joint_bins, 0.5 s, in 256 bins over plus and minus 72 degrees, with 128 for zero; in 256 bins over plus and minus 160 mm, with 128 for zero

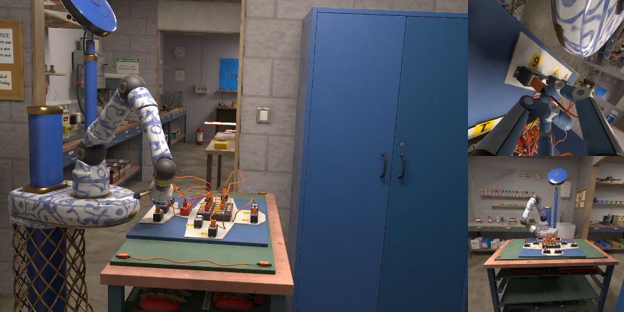R joints 12 35 -7 115 30 76 -152, 347 25 99, -44 61 -66, -19 66 73, 13, tips 0 28 101, 8 2 141, -7 2 140. Torso joints 573. Base. Camera 1186 -1442 555, -34 93 -15, 93 35 4

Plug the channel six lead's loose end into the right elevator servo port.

128 128 128 128 128 128 128 47 128 128 127 145 135 133 111 136 133 128 128 128 128
